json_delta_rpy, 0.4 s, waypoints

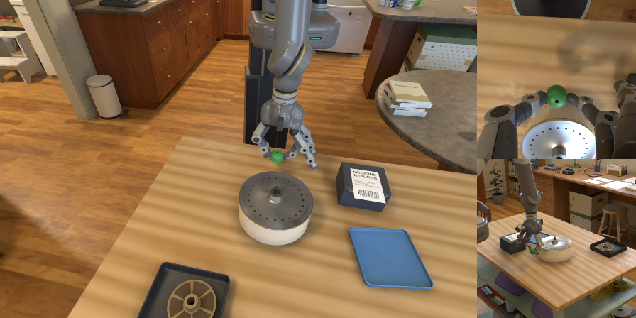R 460 -58 100, 1 0 -100, 26 97 0, 32, tips 0 -28 175, 30 104 172, 0 27 178, -30 106 171. Base. Camera 1043 -203 594, -75 4 -66, 5 100 0

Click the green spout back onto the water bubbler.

{"arm": {"position": {"x": 83.1, "y": -14.0, "z": 51.9}, "rotation": {"roll": 0.2, "pitch": 0.4, "yaw": 0.0}, "grip": 0.11, "thumb": {"thumb_x": 0.0, "thumb_y": 24.4, "thumb_z": -9.4}, "index": {"index_x": 0.0, "index_y": -9.0, "index_z": 4.0}, "middle": {"middle_x": 0.0, "middle_y": -38.0, "middle_z": -16.9}, "ring": {"ring_x": 0.0, "ring_y": -2.0, "ring_z": 1.0}}}
